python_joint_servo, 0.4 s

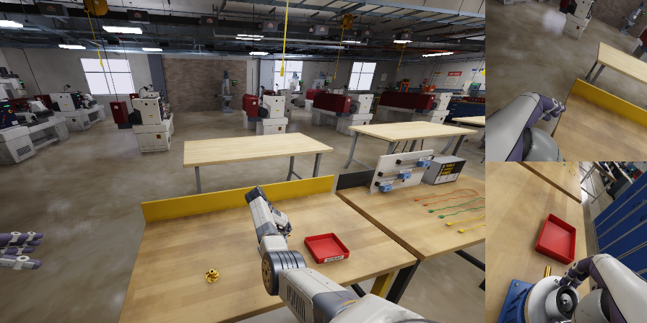R joints 49 15 22 44 -44 -100 96, 565 -556 1010, 0 0 -100, -61 -79 0, 46, tips 15 16 124, 24 77 126, 6 78 125, -10 40 66, -22 38 59. L joints 43 18 -3 107 48 -93 60, 612 144 1314, 9 -81 -58, -97 -20 14, 96, tips 15 12 123, 21 -106 124, 4 -106 125, -13 -107 122, -28 -104 102. Torso joints 896. Base. Camera 126 -53 1643, 75 -53 -40, -57 -82 0
right.servo_j([0.858, 0.267, 0.391, 0.776, -0.775, -1.749, 1.676])
right.gripper.move(0.046)
right.move_thumb(0.015, 0.016, 0.124)
right.move_index(0.024, 0.077, 0.126)
right.move_middle(0.006, 0.078, 0.125)
right.move_ring(-0.010, 0.040, 0.066)
right.move_little(-0.022, 0.038, 0.059)
left.servo_j([0.746, 0.306, -0.056, 1.862, 0.843, -1.615, 1.052])
left.gripper.move(0.096)
left.move_thumb(0.015, 0.012, 0.123)
left.move_index(0.021, -0.106, 0.124)
left.move_middle(0.004, -0.106, 0.125)
left.move_ring(-0.013, -0.107, 0.122)
left.move_little(-0.028, -0.104, 0.102)
torso.move(0.896)
base.move(0.000, 0.000, 0.000)

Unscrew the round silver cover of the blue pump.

right.servo_j([0.860, 0.269, 0.389, 0.772, -0.772, -1.751, 1.662])
right.gripper.move(0.037)
right.move_thumb(0.015, 0.021, 0.124)
right.move_index(0.024, 0.072, 0.126)
right.move_middle(0.006, 0.073, 0.125)
right.move_little(-0.021, 0.038, 0.059)
